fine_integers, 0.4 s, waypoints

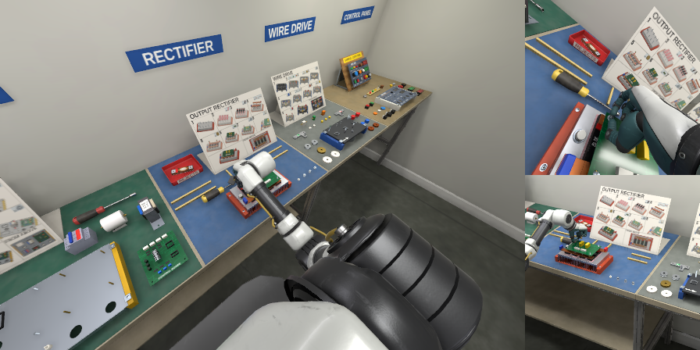R 505 -319 82, 8 0 -100, 100 -4 8, 0, tips 16 35 106, 20 57 108, 7 44 64, -10 41 57, -21 40 52. Base. Head -40 48. Camera 51 -55 699, 51 -43 -74, -64 -77 0
50484,-31892,8248,22268,21306,941,16,1645,3502,10635,1982,5657,10823,674,4378,6426,-970,4145,5728,-2139,4025,5248,0,0,0,-6964,8345

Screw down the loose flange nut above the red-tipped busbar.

50049,-31788,8248,28807,10453,369,0,1945,3802,10435,1982,5257,10523,672,4418,6849,-969,4163,6009,-2155,3974,5450,1,13,-11,-6966,8347
